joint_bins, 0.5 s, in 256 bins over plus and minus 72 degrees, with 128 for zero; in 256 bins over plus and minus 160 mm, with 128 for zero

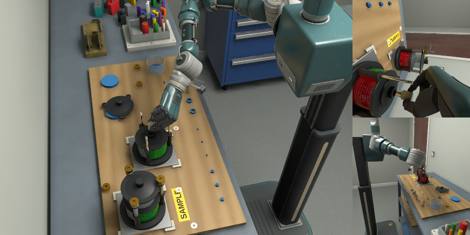R joints 72 51 -96 125 18 -36 -1, 517 -18 163, 77 -1 -64, 1 100 0, 7, tips 16 31 124, 16 61 126, 6 45 64, -10 42 57, -22 42 52. Torso joints 795. Base. Camera 627 813 1088, -15 -67 -73, -97 22 0

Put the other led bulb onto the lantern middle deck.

128 128 128 128 128 128 128 0 128 128 128 128 128 128 128 128 129 128 128 128 129 127 129 128 128 128 128
